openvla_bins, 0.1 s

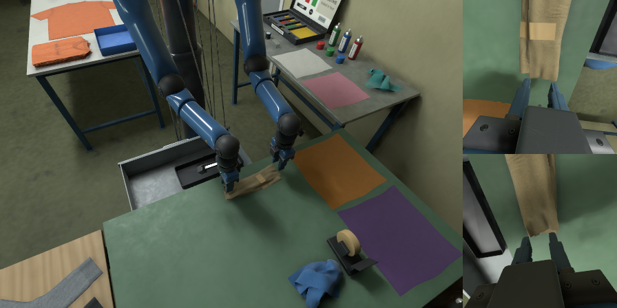R -17 117 915, -2 62 78, 43 71 -56, 32. L 192 39 982, -1 62 78, -43 -71 56, 33. Base. Camera 1007, 2 -63 -78

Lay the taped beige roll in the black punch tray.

131 133 131 128 128 128 86 128 134 131 128 128 128 96 128 128 128
